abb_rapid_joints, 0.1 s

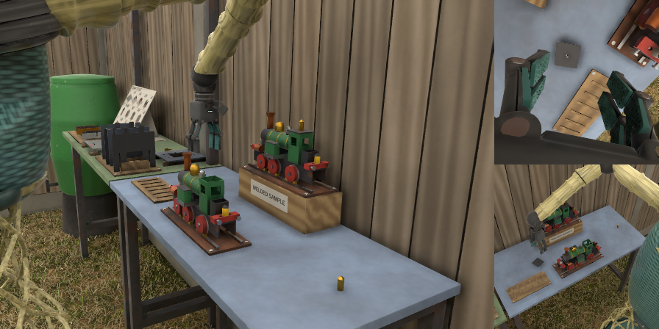R joints 105 5 53 85 -69 -58 -18, 754 133 176, -1 -1 -100, -100 5 1, 74. Torso joints 795. Base. Camera -166 -903 484, 71 65 -26, 68 -73 2
MoveAbsJ [104.8,5.1,53.3,85.5,-68.8,-58.0,-17.8], vmax, fine, tool0;
g_MoveTo 74.0;
Set_torso [795.1];
Set_base [0.0,0.0,0.0];

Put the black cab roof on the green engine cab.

MoveAbsJ [100.4,3.4,52.1,81.6,-71.6,-55.6,-21.9], vmax, fine, tool0;
